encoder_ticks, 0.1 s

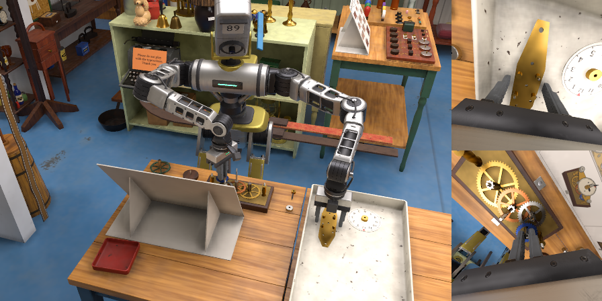R joints 107 6 -108 90 -72 74 20, 408 38 77, 0 0 -100, 86 -51 0, 10. L joints 91 58 -101 72 94 -80 8, 506 417 19, 0 0 -100, 9 100 0, 66. Torso joints 303. Base. Camera 1556 278 1049, -79 -16 -59, -19 98 0
3267,2111,814,3072,1224,2889,2277,10,3080,2708,899,2865,3115,1139,2138,66,303,0,0,2048

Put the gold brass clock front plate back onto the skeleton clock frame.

3265,2113,813,3076,1222,2885,2278,0,3078,2708,899,2864,3115,1140,2138,66,303,0,0,2048
